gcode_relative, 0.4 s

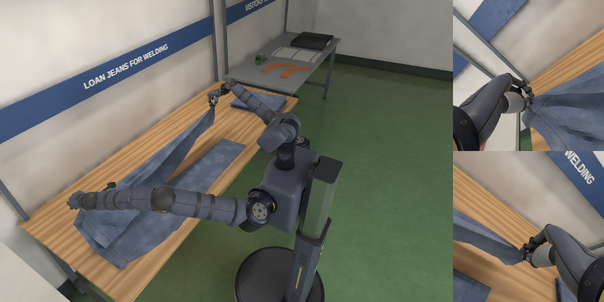R 726 -452 257, 17 0 -99, 99 0 17, 0, tips 17 38 125, 25 49 125, 6 47 125, -10 43 56, -22 41 51. L 760 492 230, 34 0 -94, -94 0 -34, 0, tips 17 -49 124, 24 -61 125, 4 -33 117, -10 -43 56, -22 -42 51. Base. Camera -240 824 1184, 44 -64 -63, -84 -54 -4

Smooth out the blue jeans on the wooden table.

G4 P0
